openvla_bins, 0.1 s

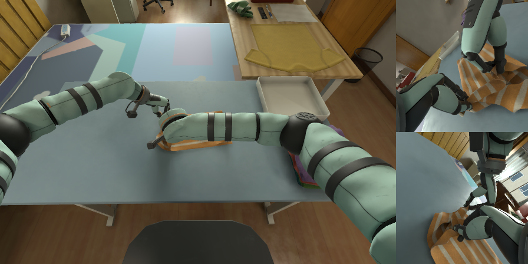R -99 9 642, 0 55 84, -34 -79 52, 0, tips 22 44 102, 14 47 104, 4 33 100. L -135 -65 691, 0 55 84, -93 32 -21, 0, tips 13 -29 106, 18 -40 105, 4 -41 106. Base. Head 0 50. Camera 1371, 0 -55 -83

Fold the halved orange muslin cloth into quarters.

133 128 128 128 128 128 0 128 128 128 128 128 128 128 128 128 133 128 128 128 128 128 0 128 128 128 128 128 128 128 128 128 128 133 128 128 128
